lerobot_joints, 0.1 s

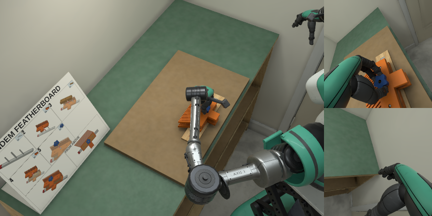R joints 107 71 -66 121 -104 96 -123, 478 -266 1089, 0 0 -100, 98 -18 0, 96, tips 15 -12 123, 21 106 124, 4 106 125, -13 107 122, -28 104 102. L joints 129 83 -113 121 107 -57 -21, 452 242 954, 1 1 -100, -58 81 0, 20, tips 22 -28 124, 24 -67 125, 5 -60 126, -10 -42 56, -22 -42 51. Torso joints 199. Base. Camera -221 853 2109, 52 -32 -79, -52 -85 0
{"right_j1.pos": 106.8, "right_j2.pos": 70.6, "right_j3.pos": -65.5, "right_j4.pos": 121.2, "right_j5.pos": -104.3, "right_j6.pos": 96.2, "right_j7.pos": -123.3, "right_grip.pos": 100, "right_thumb_x.pos": 14.9, "right_thumb_y.pos": -12.0, "right_thumb_z.pos": 123.1, "right_index_x.pos": 21.1, "right_index_y.pos": 105.7, "right_index_z.pos": 124.2, "right_middle_x.pos": 4.0, "right_middle_y.pos": 106.3, "right_middle_z.pos": 125.3, "right_ring_x.pos": -12.5, "right_ring_y.pos": 106.7, "right_ring_z.pos": 121.6, "right_little_x.pos": -28.1, "right_little_y.pos": 104.4, "right_little_z.pos": 102.2, "left_j1.pos": 128.8, "left_j2.pos": 83.0, "left_j3.pos": -113.4, "left_j4.pos": 120.6, "left_j5.pos": 107.0, "left_j6.pos": -57.3, "left_j7.pos": -20.9, "left_grip.pos": 21, "left_thumb_x.pos": 21.5, "left_thumb_y.pos": -28.4, "left_thumb_z.pos": 124.4, "left_index_x.pos": 24.4, "left_index_y.pos": -66.6, "left_index_z.pos": 125.4, "left_middle_x.pos": 4.6, "left_middle_y.pos": -60.3, "left_middle_z.pos": 125.9, "left_ring_x.pos": -10.4, "left_ring_y.pos": -42.0, "left_ring_z.pos": 56.0, "left_little_x.pos": -21.9, "left_little_y.pos": -41.8, "left_little_z.pos": 50.9, "t1.pos": 199.4, "forward.pos": 0.0, "left.pos": 0.0, "turn_left.pos": 0.0}

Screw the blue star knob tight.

{"right_j1.pos": 105.6, "right_j2.pos": 70.8, "right_j3.pos": -64.8, "right_j4.pos": 121.5, "right_j5.pos": -104.6, "right_j6.pos": 96.1, "right_j7.pos": -123.2, "right_grip.pos": 100, "right_thumb_x.pos": 14.9, "right_thumb_y.pos": -12.0, "right_thumb_z.pos": 123.1, "right_index_x.pos": 21.1, "right_index_y.pos": 105.6, "right_index_z.pos": 124.3, "right_middle_x.pos": 3.9, "right_middle_y.pos": 106.3, "right_middle_z.pos": 125.3, "right_ring_x.pos": -12.6, "right_ring_y.pos": 106.7, "right_ring_z.pos": 121.6, "right_little_x.pos": -28.2, "right_little_y.pos": 104.3, "right_little_z.pos": 102.2, "left_j1.pos": 128.2, "left_j2.pos": 82.0, "left_j3.pos": -113.7, "left_j4.pos": 118.9, "left_j5.pos": 110.8, "left_j6.pos": -57.9, "left_j7.pos": -27.7, "left_grip.pos": 5, "left_thumb_x.pos": 9.7, "left_thumb_y.pos": -55.6, "left_thumb_z.pos": 114.3, "left_index_x.pos": 21.8, "left_index_y.pos": -52.7, "left_index_z.pos": 121.6, "left_middle_x.pos": 5.1, "left_middle_y.pos": -43.9, "left_middle_z.pos": 118.2, "left_ring_x.pos": -10.7, "left_ring_y.pos": -43.4, "left_ring_z.pos": 55.4, "left_little_x.pos": -21.2, "left_little_y.pos": -40.9, "left_little_z.pos": 51.4, "t1.pos": 201.5, "forward.pos": 0.0, "left.pos": 0.0, "turn_left.pos": 0.0}
